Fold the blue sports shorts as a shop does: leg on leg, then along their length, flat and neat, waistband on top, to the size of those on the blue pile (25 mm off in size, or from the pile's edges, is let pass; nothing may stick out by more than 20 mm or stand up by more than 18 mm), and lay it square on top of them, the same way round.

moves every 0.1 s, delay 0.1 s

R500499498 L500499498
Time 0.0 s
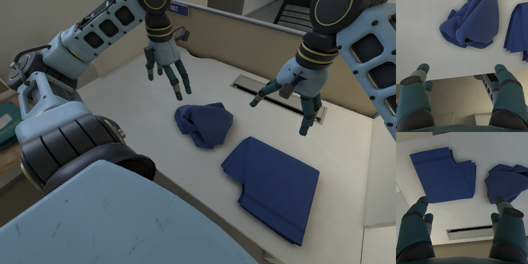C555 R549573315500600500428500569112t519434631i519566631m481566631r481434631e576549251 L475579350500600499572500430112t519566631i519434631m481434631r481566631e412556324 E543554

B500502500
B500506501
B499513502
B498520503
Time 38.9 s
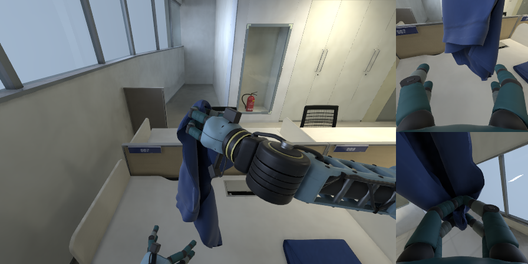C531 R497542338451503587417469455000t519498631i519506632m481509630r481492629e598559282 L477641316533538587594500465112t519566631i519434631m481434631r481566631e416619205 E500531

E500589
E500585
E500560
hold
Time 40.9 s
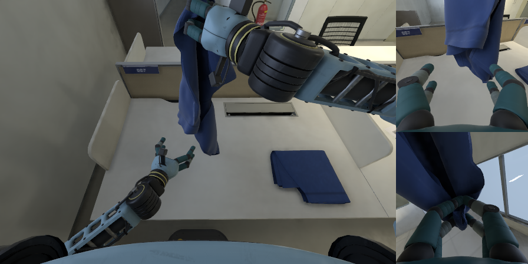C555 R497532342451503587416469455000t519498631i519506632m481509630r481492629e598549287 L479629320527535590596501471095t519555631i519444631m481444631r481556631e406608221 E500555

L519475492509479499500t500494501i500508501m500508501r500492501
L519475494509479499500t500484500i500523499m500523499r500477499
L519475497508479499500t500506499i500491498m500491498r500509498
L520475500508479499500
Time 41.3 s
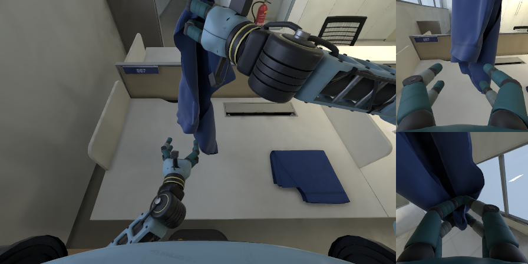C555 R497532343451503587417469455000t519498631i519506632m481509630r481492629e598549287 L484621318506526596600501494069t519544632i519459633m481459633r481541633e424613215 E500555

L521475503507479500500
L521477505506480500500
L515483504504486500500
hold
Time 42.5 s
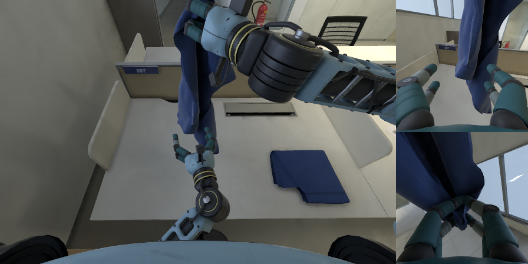C555 R497532342451503587417469455000t519498631i519506632m481509630r481492629e597549287 L492611319476517596597500524087t519552631i519448631m481448631r481552631e448615218 E500555

hold
hold
hold
hold
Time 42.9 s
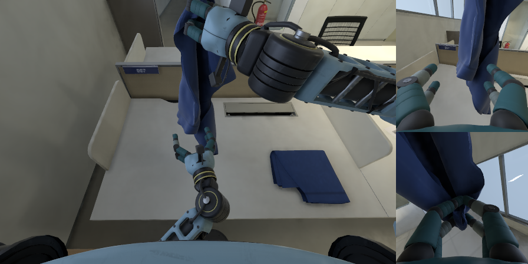C555 R497532342451503587417469455000t519498631i519506632m481509630r481492629e598549287 L492611319476517596597500524087t519552631i519448631m481448631r481552631e448615218 E500555

hold
hold
hold
hold
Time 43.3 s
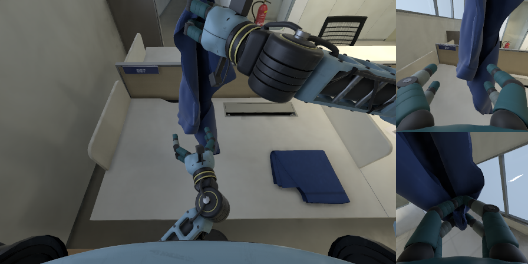C555 R497532342451503587417469455000t519498631i519506632m481509630r481492629e598549287 L492611319476517596597500524087t519552631i519448631m481448631r481552631e448615218 E500555

hold
hold
hold
hold
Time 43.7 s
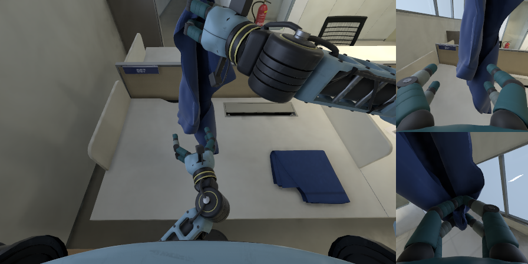C555 R497532342451503587417469455000t519498631i519506632m481509630r481492629e598549287 L492611319476517596597500524087t519552631i519448631m481448631r481552631e448615218 E500555

hold
hold
hold
hold
hold
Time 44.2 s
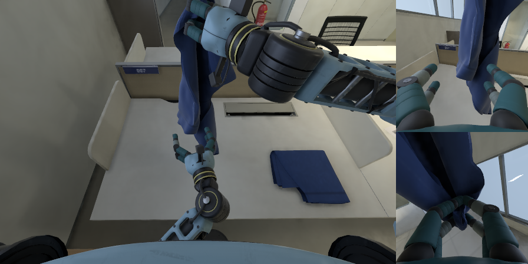C555 R497532342451503587417469455000t519498631i519506632m481509630r481492629e598549287 L492611319476517596597500524087t519552631i519448631m481448631r481552631e448615218 E500555

hold
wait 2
L497501507i500502501m500502501r500498501
L495503516t500492501i500514501m500514501r500486501
L493504524t500496500i500504500m500504500r500497500
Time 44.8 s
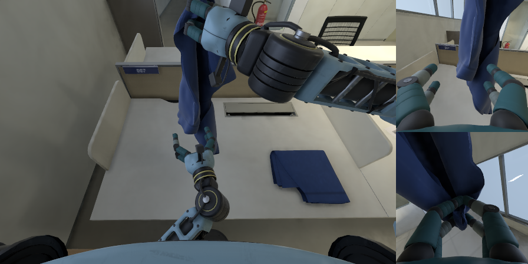C555 R497532342451503587417469455000t519498631i519506632m481509630r481492629e598549287 L492611320476517596597500524086t519552631i519449631m481449631r481551631e448615218 E500555

L492505526t500490500i500515500m500515500r500485500
L493505526t500501499i500496499m500496499r500504499
L493504524
L495502517
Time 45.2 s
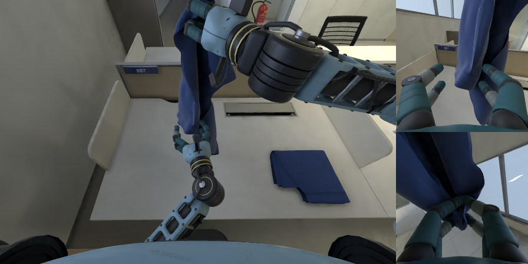C555 R497532342451503587417469455000t519498631i519506632m481509630r481492629e598549287 L490613329476517596597500524071t519545631i519458632m481458632r481543632e449616223 E500555

hold
hold
hold
hold
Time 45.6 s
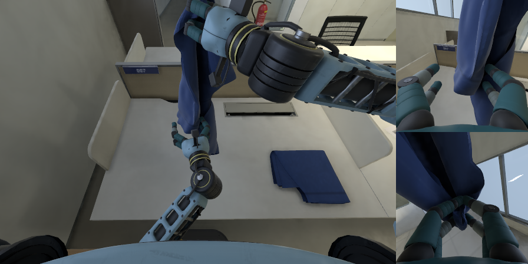C555 R497532342451503587417469455000t519498631i519506632m481509630r481492629e598549287 L489613333476517596597500524079t519548631i519452631m481452631r481548631e450616226 E500555

hold
L499500499
hold
hold
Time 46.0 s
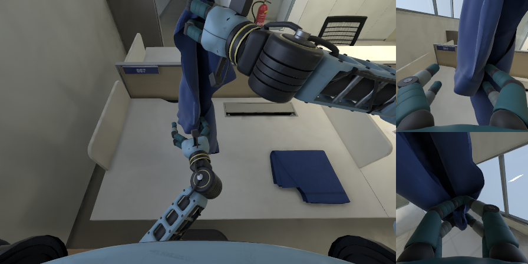C555 R497532342451503587417469455000t519498631i519506632m481509630r481492629e598549287 L489613333476517596597500524079t519548631i519452631m481452631r481548631e450616226 E500555

hold
hold
hold
hold
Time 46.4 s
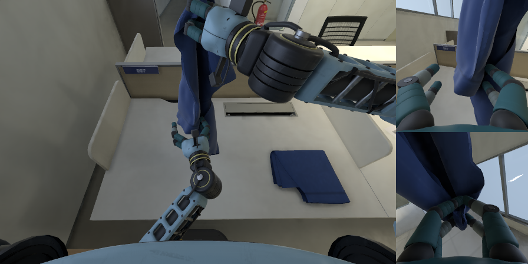C555 R497532342451503587417469455000t519498631i519506632m481509630r481492629e598549287 L489613333476517596597500524079t519548631i519452631m481452631r481548631e450616226 E500555

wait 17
Lt500498500i500502500m500502500r500498500
L501499500t500495500i500506500m500506500r500494500
L502500501t500495500
L504500503t500495500i500506500m500506500r500495500
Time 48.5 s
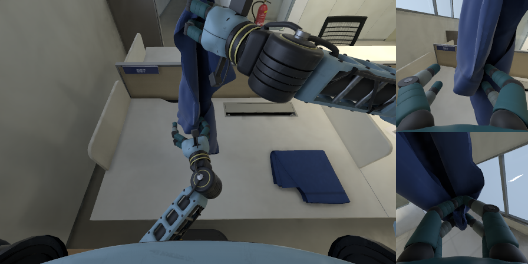C555 R497532342451503587417469455000t519498631i519506632m481509630r481492629e598549287 L490613333476517596597500524073t519545631i519455631m481455631r481545631e450616226 E500555

L504500503t500495500i500505500m500505500r500495500
Lt500495500i500506500m500506500r500495500
Lt500495500i500505500m500505500r500495500
Lt500495500i500505500m500505500r500495500
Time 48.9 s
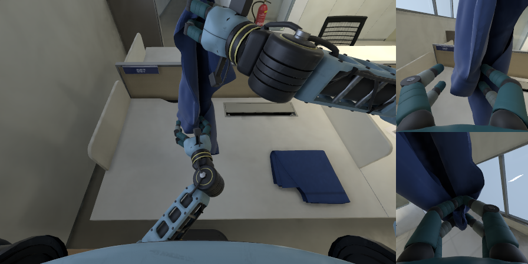C555 R497532342451503587417469455000t519498631i519506632m481509630r481492629e597549287 L491613334476517596597500524061t519539631i519461631m481461631r481539631e451616227 E500555

Lt500495500i500505500m500505500r500495500
Lt500495500i500505500m500505500r500495500
Lt500495500i500505500m500505500r500495500
Lt500495500i500505500m500505500r500495500
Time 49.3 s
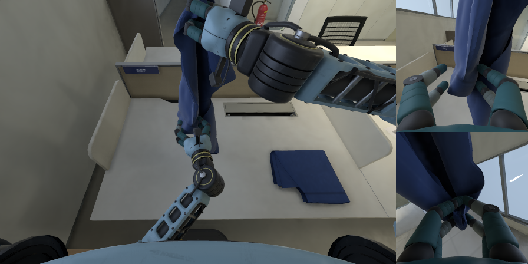C555 R497532342451503587417469455000t519498631i519506632m481509630r481492629e598549287 L491613334476517596597500524050t519533631i519467631m481467631r481534631e451616227 E500555

Lt500495500i500505500m500505500r500495500
Lt500495500i500505500m500505500r500495500
Lt500495500i500505500m500505500r500495500
Lt500495500i500505500m500505500r500495500
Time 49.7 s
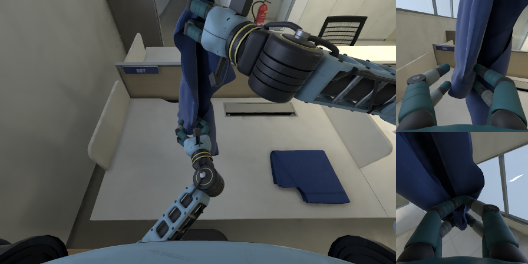C555 R497532342451503587417469455000t519498631i519506632m481509630r481492629e598549287 L491613334476517596597500524038t519527631i519472631m481472631r481529631e451616227 E500555

Lt500495500i500505500m500505500r500495500
Lt500495500i500505500m500505500r500495500
Lt500495500i500505500m500505500r500495500
Lt500495500i500505500m500505500r500495500
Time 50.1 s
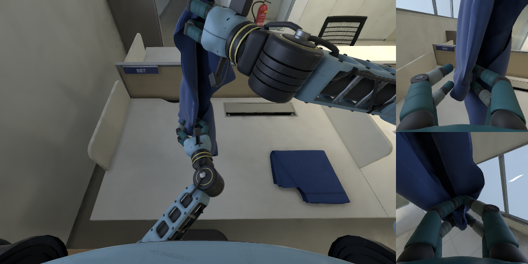C555 R497532342451503587417469455000t519498631i519506632m481509630r481492629e598549287 L491613334476517596597500524026t519520631i519478631m481478631r481523631e451616227 E500555

Lt500495500i500505500m500505500r500495500
Lt500495500i500505500m500505500r500495500
Lt500495500i500505500m500505500r500495500
Lt500495500i500505500m500505500r500495500
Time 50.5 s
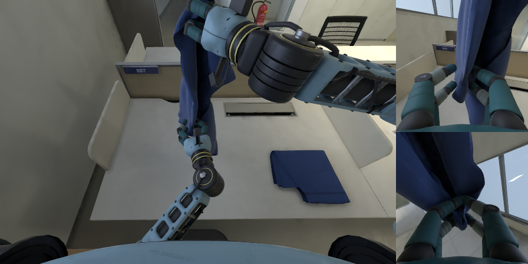C555 R497532342451503587417469455000t519498631i519506632m481509630r481492630e598549287 L491613334476517596597500524015t519514631i519483631m481483631r481518631e451616227 E500555

Lt500495500i500505500m500505500r500495500
Lt500495500i500505500m500505500r500495500
Lt500495500i500505500m500505500r500495500
Lt500495500i500505500m500505500r500495500
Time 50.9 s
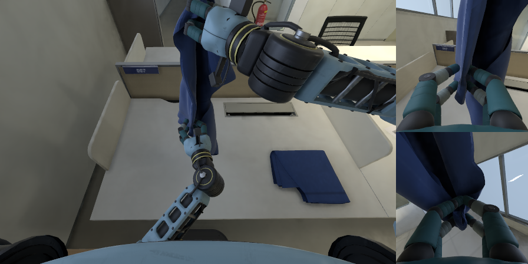C555 R497532342451503587417469455000t519498631i519506632m481509630r481492630e598549287 L491613334476517596597500524003t519508631i519489631m481489631r481512631e451616227 E500555

Lt500495500i500505500m500505500r500495500
Lt500494500i500506500m500505500r500495500
Lt500493499i500507499m500506500r500494500
Lt500498498i500503498m500507499r500493499
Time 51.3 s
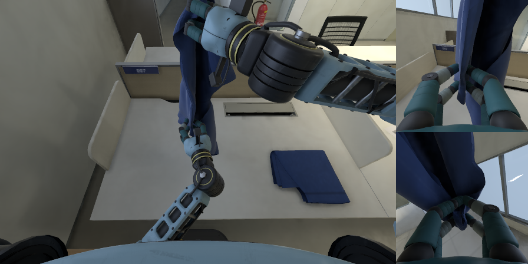C555 R497532342451503587417469455000t519498631i519506632m481509630r481492630e598549287 L491613334476517596597500524000t519506633i519490633m481491632r481509632e451616227 E500555

Lt500498498i500503498m500508499r500492499
Lt500486494i500518492m500516492r500483492
Lt500476487i500533481m500532479r500468479
Lt500467478i500544466m500543464r500457464
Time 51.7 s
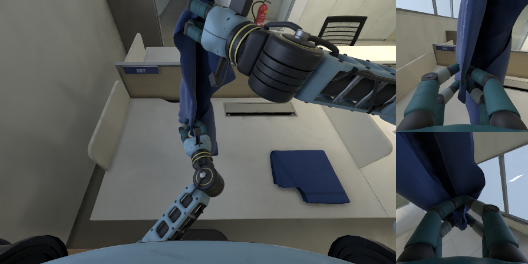C555 R497532342451503587417469455000t519498631i519506632m481509630r481492630e598549287 L491613334476517596597500524000t519506633i519490632m481492633r481508633e451616227 E500555

Lt500467477i500545464m500543463r500457463
hold
Lm500543463
hold
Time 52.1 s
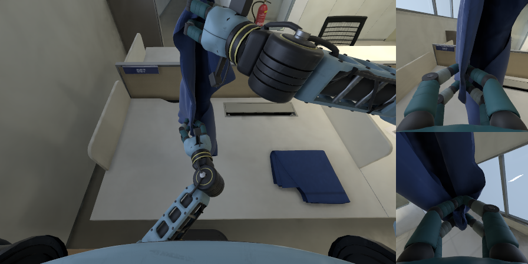C555 R497532342451503587417469455000t519498631i519506632m481509630r481492630e598549287 L491613334476517596597500524000t519505632i519490632m481492633r481508633e451616227 E500555

hold
hold
hold
hold
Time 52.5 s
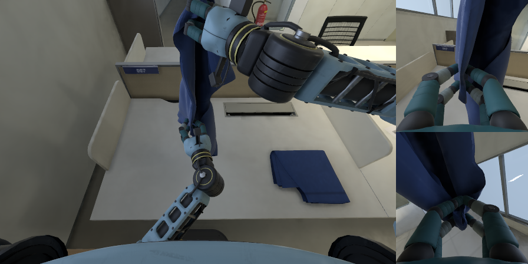C555 R497532342451503587417469455000t519498631i519506632m481509630r481492630e598549287 L491613334476517596597500524000t519505632i519490632m481492633r481508633e451616227 E500555

hold
hold
hold
hold
L498499499
